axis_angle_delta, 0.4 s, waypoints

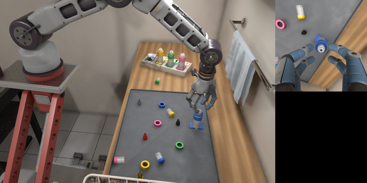R 160 -708 125, 0 0 -100, 55 -83 1, 35, tips 18 -26 146, 18 26 146, -18 25 146, -18 -25 146. Base. Camera -582 -596 739, 78 17 -60, 20 -98 -1

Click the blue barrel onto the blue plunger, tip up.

position: 0.0 0.0 -5.2; rotation: -0.18 0.20 0.96 0.1; gripper: 3.5; index: 0.0 0.0 0.0; middle: 0.0 0.0 0.0; ring: 0.0 0.0 0.0
base: 0.0 0.0 0.0
